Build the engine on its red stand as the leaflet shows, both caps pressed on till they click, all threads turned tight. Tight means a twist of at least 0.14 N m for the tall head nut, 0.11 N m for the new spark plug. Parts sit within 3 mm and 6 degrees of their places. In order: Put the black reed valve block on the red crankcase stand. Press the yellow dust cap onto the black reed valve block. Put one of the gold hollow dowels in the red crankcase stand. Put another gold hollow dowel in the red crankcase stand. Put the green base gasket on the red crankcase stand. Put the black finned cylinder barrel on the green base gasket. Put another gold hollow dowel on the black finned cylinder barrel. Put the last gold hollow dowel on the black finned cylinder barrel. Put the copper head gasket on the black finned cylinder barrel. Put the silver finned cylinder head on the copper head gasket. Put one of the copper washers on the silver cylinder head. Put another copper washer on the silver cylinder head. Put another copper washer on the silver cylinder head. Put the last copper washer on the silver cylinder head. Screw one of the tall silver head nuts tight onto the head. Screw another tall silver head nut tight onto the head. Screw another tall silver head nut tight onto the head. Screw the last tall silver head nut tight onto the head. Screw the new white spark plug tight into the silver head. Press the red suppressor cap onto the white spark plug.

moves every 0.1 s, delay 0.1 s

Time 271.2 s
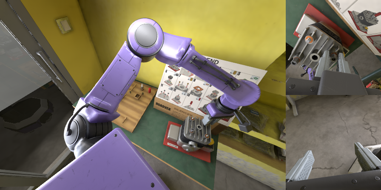C550 R523754148439557445432500574094e579642176 L581620303499600500600501509021e505535323 E548550

hold
hold
hold
L499500500500506500500
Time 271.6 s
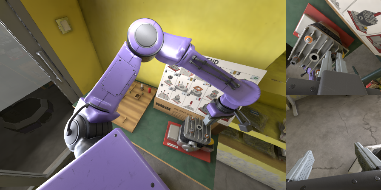C550 R523755148439557445432500574094e578642176 L581620303500600500600500509012e505535323 E548550

L499500500500518500500
L499500500500536500500e498514513
L499500500500554500500
L499500500500567500500e498526521
